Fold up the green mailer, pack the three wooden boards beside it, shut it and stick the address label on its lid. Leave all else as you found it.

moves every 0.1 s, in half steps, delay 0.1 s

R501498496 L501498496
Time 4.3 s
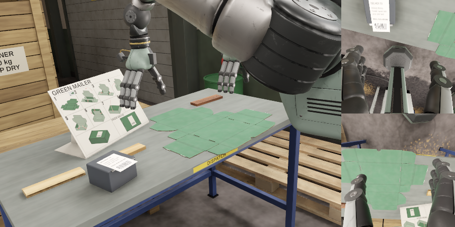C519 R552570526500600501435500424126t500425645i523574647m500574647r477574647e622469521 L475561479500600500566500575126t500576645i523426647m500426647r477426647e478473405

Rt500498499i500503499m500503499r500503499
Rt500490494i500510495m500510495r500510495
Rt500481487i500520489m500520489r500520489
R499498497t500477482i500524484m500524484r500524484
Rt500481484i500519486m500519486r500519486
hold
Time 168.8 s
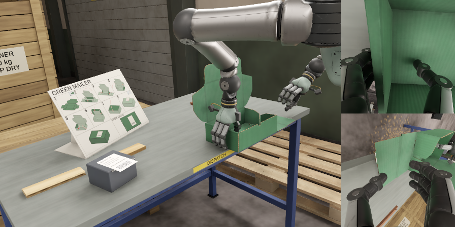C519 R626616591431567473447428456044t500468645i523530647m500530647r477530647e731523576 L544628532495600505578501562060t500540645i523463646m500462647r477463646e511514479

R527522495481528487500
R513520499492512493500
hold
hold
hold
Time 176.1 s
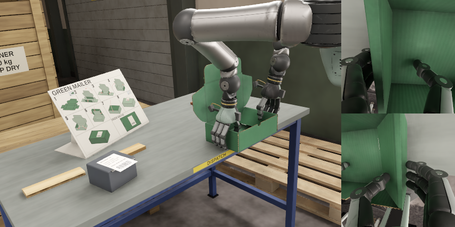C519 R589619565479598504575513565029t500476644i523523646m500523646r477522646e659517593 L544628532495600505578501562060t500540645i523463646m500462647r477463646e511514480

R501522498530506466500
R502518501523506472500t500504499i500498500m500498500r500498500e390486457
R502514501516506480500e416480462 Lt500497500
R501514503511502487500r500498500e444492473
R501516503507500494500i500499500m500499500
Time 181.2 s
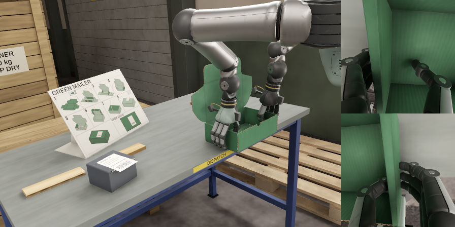C519 R590625567477597503575515565004t500487643i523509645m500509644r477509645e665517594 L544628532495600504578502562056t500537645i523463646m500462647r477463646e511514479

R504496501491496514500t500523487m500489495 Lt500506501
R504496501493498508500
R506496502496500505500 Lt500507501
R505496504499500502500
R506498502
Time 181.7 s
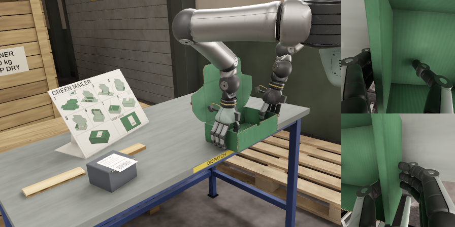C519 R591625567469595496572526565004t500486644i523509644m500508644r477508645e672519595 L543628532495600504578501562058t500539645i523463646m500462647r477463646e511514479

R504498501501500498500 Lt500506501
hold
Ri500490496m500490496r500489495
hold
L501508496t500504502
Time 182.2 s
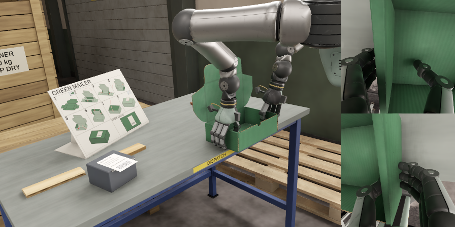C519 R591625567470595497572525565004t500486644i523509644m500508644r477508645e672519595 L543628532495600504578501562060t500541645i523463646m500462647r477463646e511514479

R501496496503500499500 L505498498503498503500
R500496494506502496500 L509486499507496503500
R497498490511504487500 L505480498
R496502492517504478500 L498480495t500498499
R496504494520506475500 L496484494t500496499
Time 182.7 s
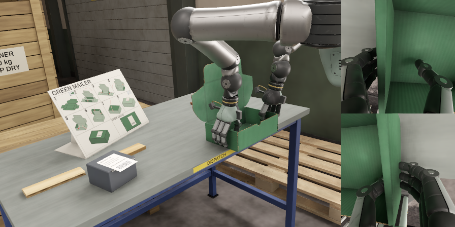C519 R591625567480598505575512565004t500487643i523509645m500509644r477508644e661517594 L544625532493599508577500563064t500544646i523463646m500462647r477463646e510512478

R497504497519506477500t500518491i500492497m500492497r500492497 L494486493t500502499i500502500m500502500r500502500
R499504497511502487500t500506498i500497499m500497499r500497499 L496486494t500500499i500505500m500505500r500505500
R501502498t500499501i500500499m500500499r500499500 L498488495t500496499
R501496503496500500500t500498501i500500499r500500499 L500494496i500505500m500505500r500505500
R500484506490498503500i500501500m500500499r500500499 L497498497t500495500i500505500m500505500r500505500
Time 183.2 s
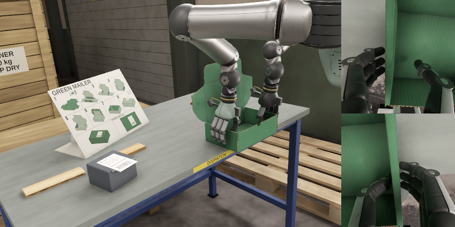C519 R590625567490599513577500563007t500486644i523511645m500510644r477510645e650516591 L543622530493599508577500563055t500540645i523467646m500467647r477467646e509511476

R497458507490498505500t500499499m500501500r500501499 L496498494t500495500i500505500m500505500r500505500
R499436502492500504500e526456505 L496498494t500495500i500505500m500505500r500505500
R499426497494500504500t500496499i500505500m500505500r500505500e524452505 L496498492t500495500i500505500m500505500r500505500
R498432495493498508500t500494500i500507501m500506501r500507501 L498498493t500495500i500505500m500505500r500505500
R490448492486496516500t500494501i500507501m500507502r500507502 L497500497t500495500i500505500m500505500r500505500
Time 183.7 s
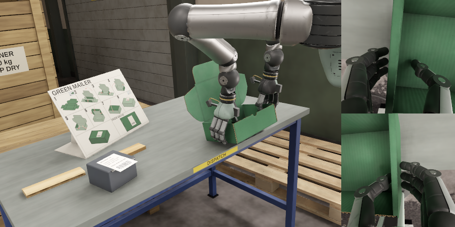C519 R589609567484599505576509564015t500482643i523515645m500514645r477514645e659506593 L541622529493599508577500563042t500534645i523475646m500474647r477475646e509510475

R488468487477496521500t500497501i500505501 L498502495t500495500i500505500m500505500r500505500
R487478489479496522500m500503501r500503501 L497498497t500495500i500505500m500505500r500505500
R491486490483498517500 L498498495t500495500i500505500m500505500r500505500
R494492493m500501500 L496498494t500495500i500505500m500505500r500505500
R500496496497500503500 L496498494t500495500i500505500m500505500r500499500
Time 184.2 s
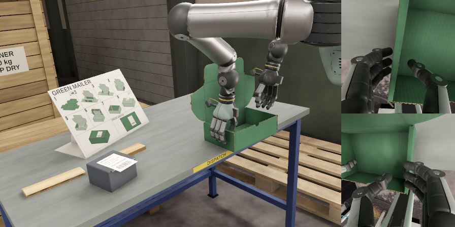C519 R586604565469595490572530563023t500479644i523519646m500519646r477519646e673508595 L540622529493599507577501563028t500527645i523482646m500481647r477481647e508510473

R499498497 Lt500495500i500505500m500505500
Rm500501500 Lt500495500i500505500m500505500
Lt500495500i500505500m500505500
Lt500495500i500505500m500501500
Lt500495500i500505500m500499500
